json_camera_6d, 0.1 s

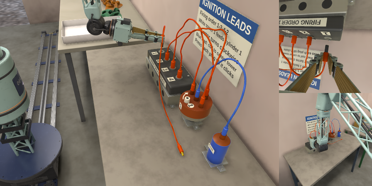R 107 -294 1161, 98 17 13, 0 -64 77, 19. Camera 712, 0 -77 -64
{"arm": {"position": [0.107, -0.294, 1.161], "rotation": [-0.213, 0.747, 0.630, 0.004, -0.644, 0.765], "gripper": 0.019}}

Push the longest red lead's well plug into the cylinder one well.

{"arm": {"position": [0.107, -0.294, 1.161], "rotation": [-0.214, 0.747, 0.629, 0.005, -0.643, 0.766], "gripper": 0.000}}
